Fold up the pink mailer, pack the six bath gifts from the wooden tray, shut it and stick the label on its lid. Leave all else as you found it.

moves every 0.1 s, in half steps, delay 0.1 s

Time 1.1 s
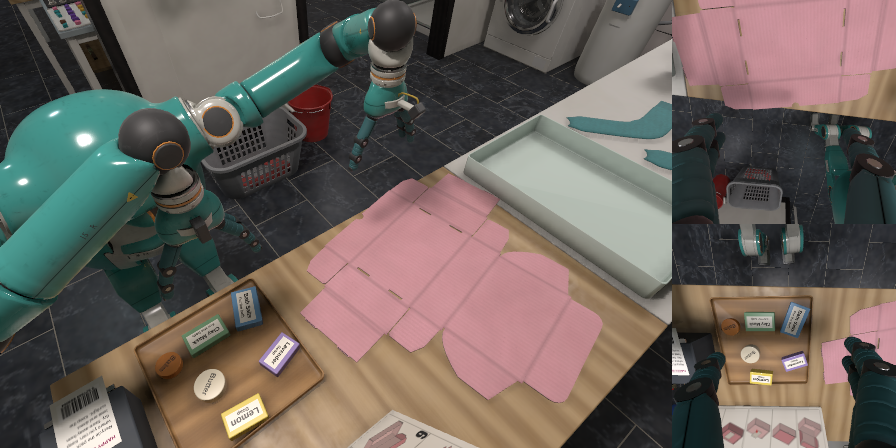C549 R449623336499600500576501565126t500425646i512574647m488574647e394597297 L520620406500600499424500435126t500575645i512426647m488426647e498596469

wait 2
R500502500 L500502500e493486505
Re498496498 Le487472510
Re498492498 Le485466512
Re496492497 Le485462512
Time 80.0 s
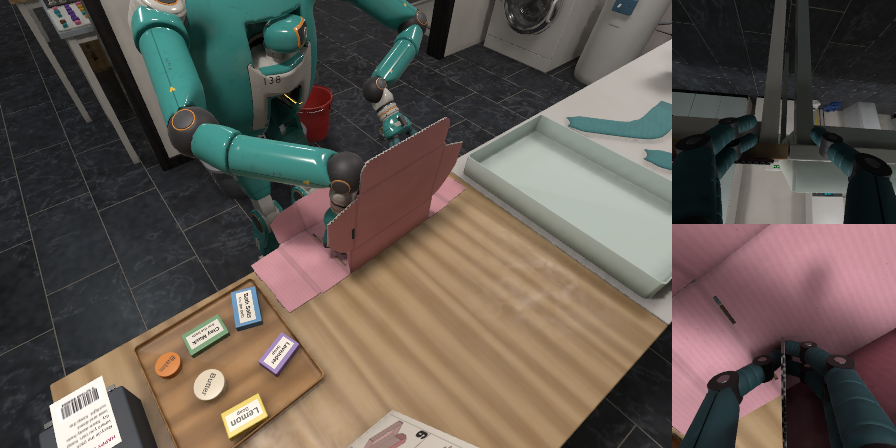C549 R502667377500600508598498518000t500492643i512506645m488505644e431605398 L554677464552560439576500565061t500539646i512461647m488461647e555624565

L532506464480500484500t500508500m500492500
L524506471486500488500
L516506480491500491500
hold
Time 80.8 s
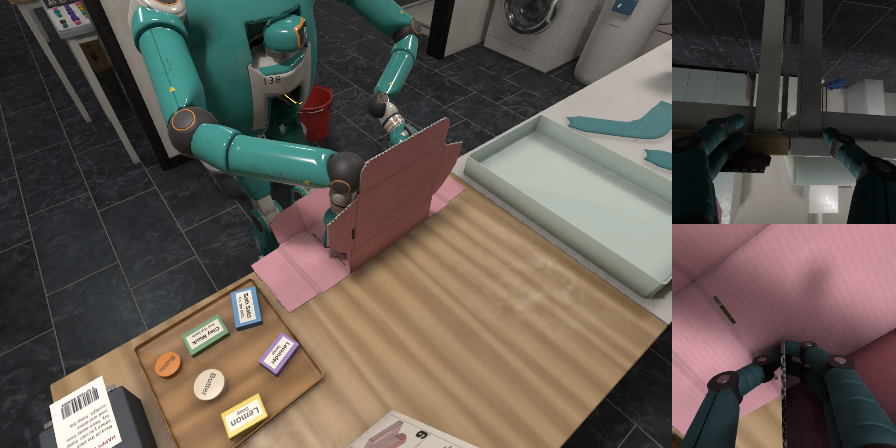C549 R502667377500600508598498518000t500492643i512506645m488505644e431605398 L561677456558543431576500565085t500552645i512450646m488449647e552629564

L500452502481490525500
L492452499475484538500e504486518
L484454498470480550500
L475458491471476554500
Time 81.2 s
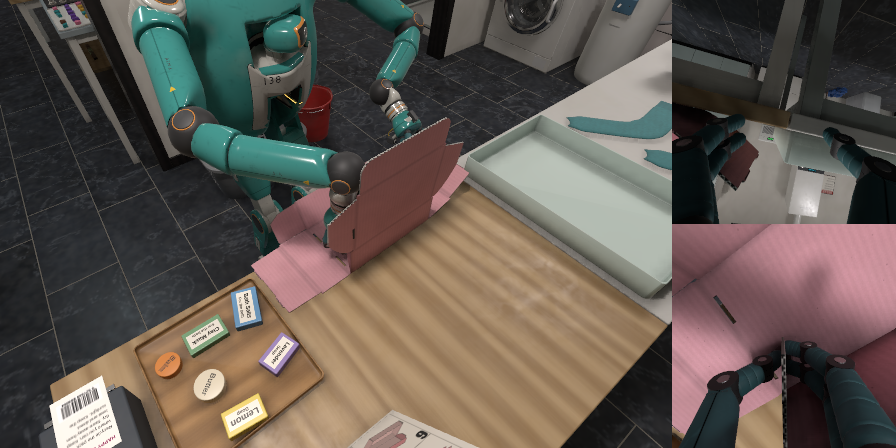C549 R502667377500600508598498518000t500492644i512506645m488505644e431605398 L560667457555544429570522568085t500552645i512450646m488449647e553626568

L466466488475472556500
L459468483477470557500m500499499
L455470480479470557500
L455472476481466555500e474544455
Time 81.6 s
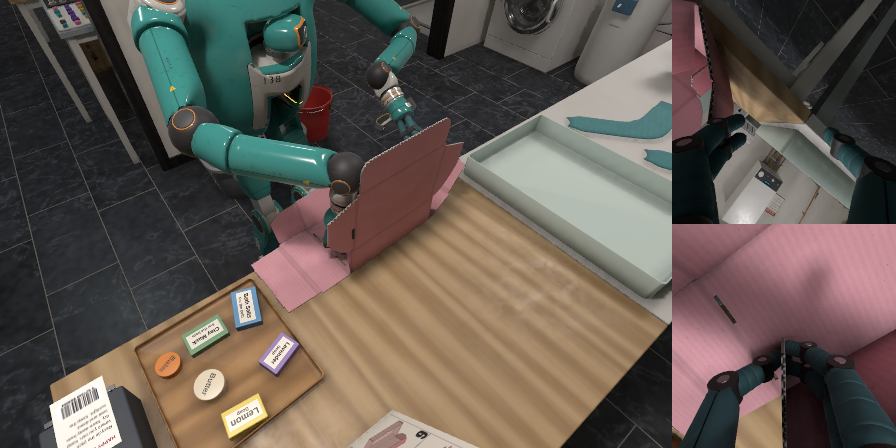C549 R502667377500600508598498518000t500492643i512506645m488505644e431605399 L553658455549552430537561570085t500552645i512450647m488449647e550630567

L454474474483462553500i500498500
L452474472484462550500
L454474470484462550500i500497500m500500501
L453478468480468549500
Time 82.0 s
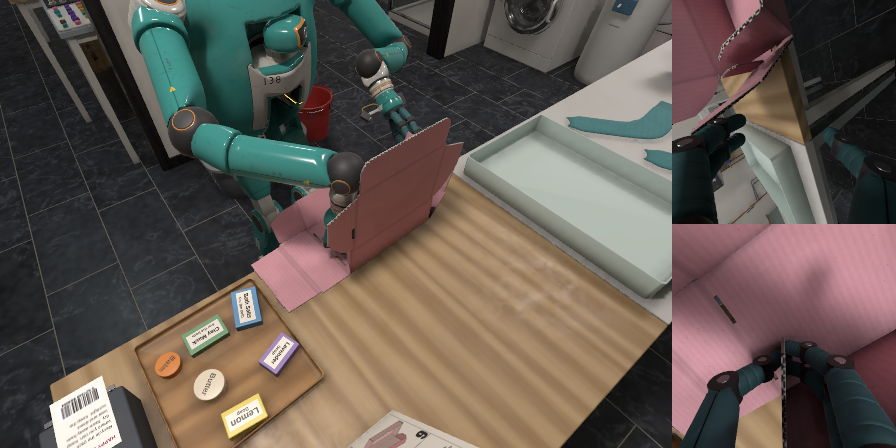C549 R502667377500600508598498518000t500492643i512506645m488505644e431605398 L542652451544561434489576564085t500552645i512450647m488449646e542641555

L453482466478474545500
L453484466475480540500i500498500
L455486465472486536500e452526484
L466490472477492527500
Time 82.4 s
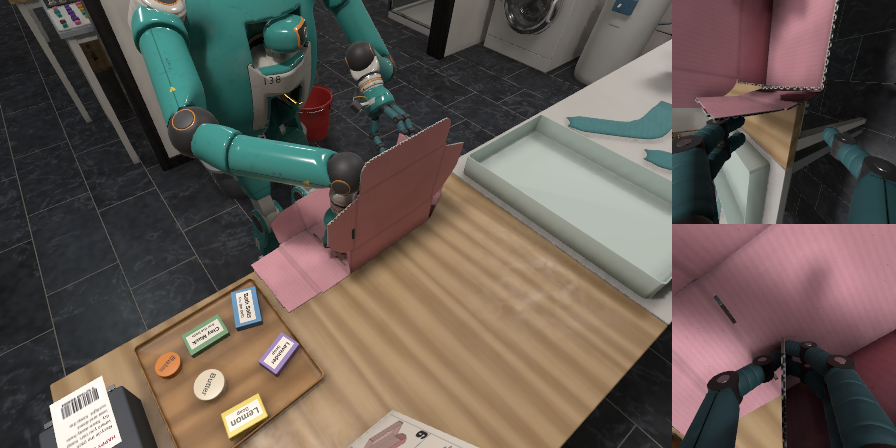C549 R502667377500600508598498518000t500492643i512506645m488505644e431605398 L531648444535564432450574544086t500552645i512449647m488449647e529650544

L480494482486494516500
hold
L498502496498500500500
hold
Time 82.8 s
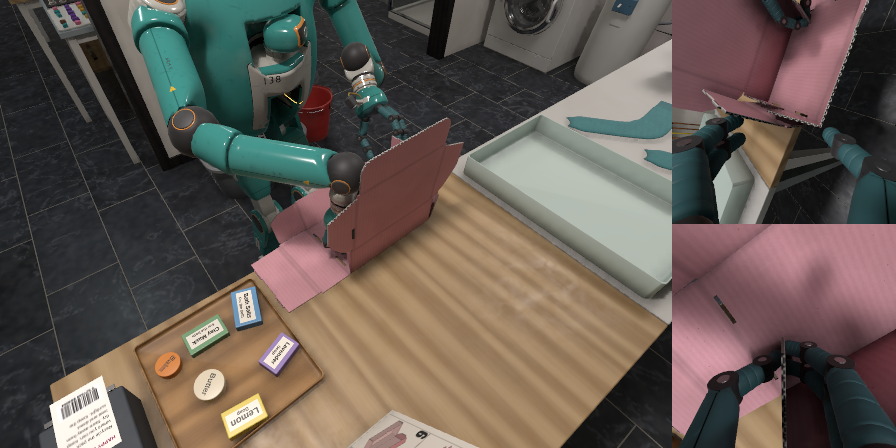C549 R502667377500600508598498518000t500492643i512506645m488505644e431605399 L526646440530560426437571532086t500552645i512448647m488449647e523653543

Li500500499
hold
Li500501500
hold
L499504496i500502500
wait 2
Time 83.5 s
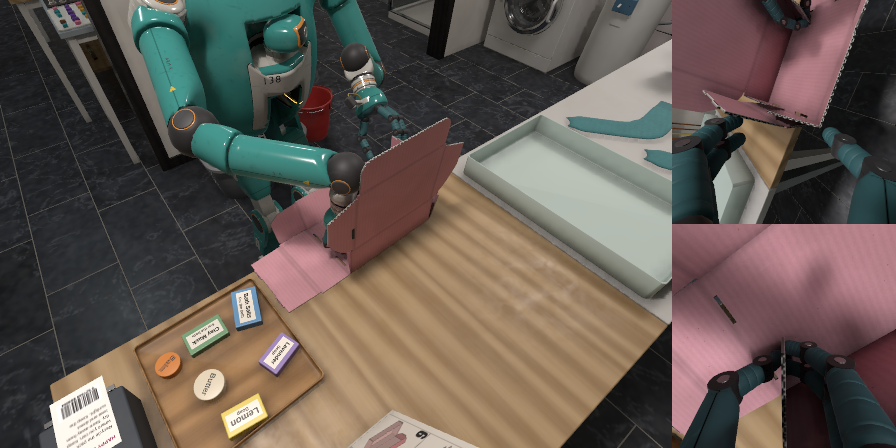C549 R502667377500600508598498518000t500492643i512506645m488505644e431605399 L525646440530560426438571532087t500552645i512448646m488449647e523653544

Li500503500
hold
L499500490500498498500
L495498478498490496500i500503501
L497498462499484494500i500503501
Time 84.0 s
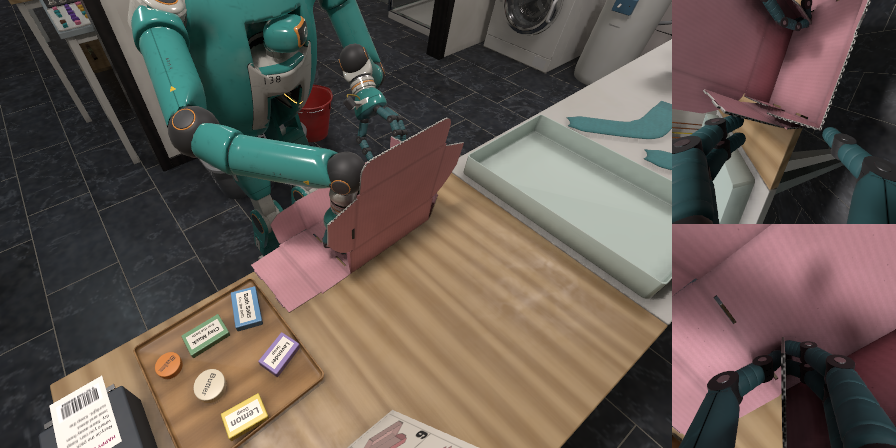C549 R502667377500600508598498518000t500492643i512506645m488505644e431605399 L525646439532559426438572531086t500552645i512449646m488449647e523653543

L503494447503484492500
L504494439513492488500
L499498442525506487500t500499500
L493504446539518491500i500499500
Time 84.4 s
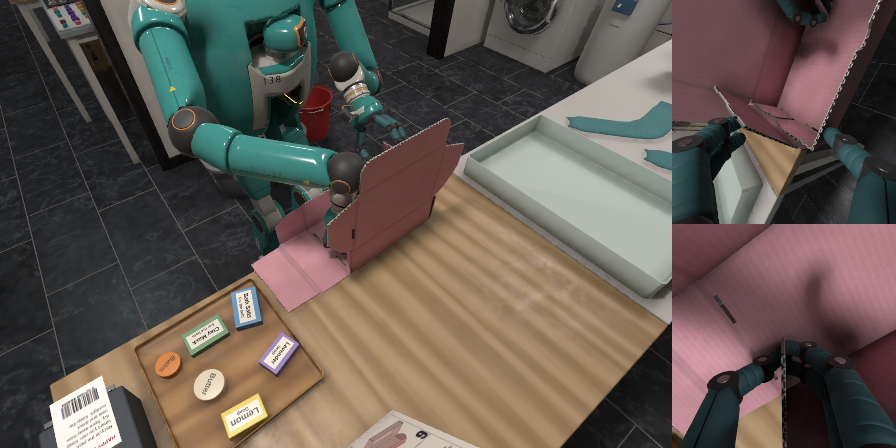C549 R502667377500600508598498518000t500492643i512506645m488505644e431605398 L525645428542561433441575530086t500553645i512451647m488449647e519652530

L487514449550522498500
L486522455557520507500t500498500
L491528461560516514500
L499528474559518517500
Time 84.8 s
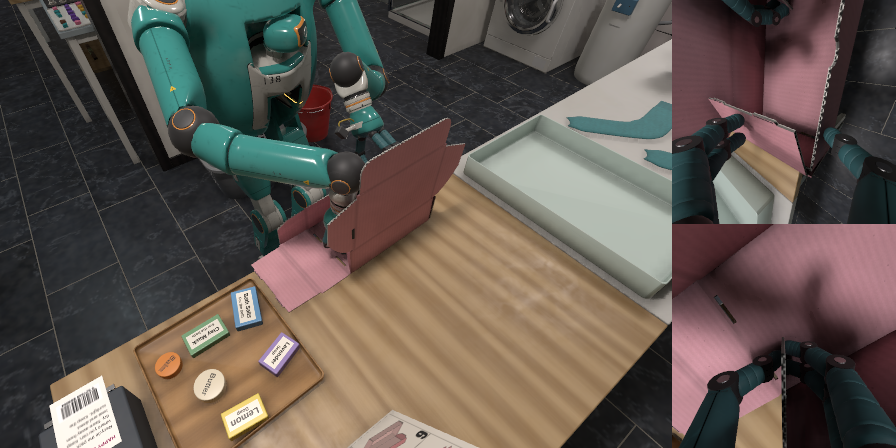C549 R502667377500600508598498518000t500492643i512506645m488505644e431605399 L522648420533583455447556564087t500553645i512449646m488449647e522641509

L505528489556524513500
L506522499545526508500t500498501
L505512505531520504500
L505508505516514502500m500502500
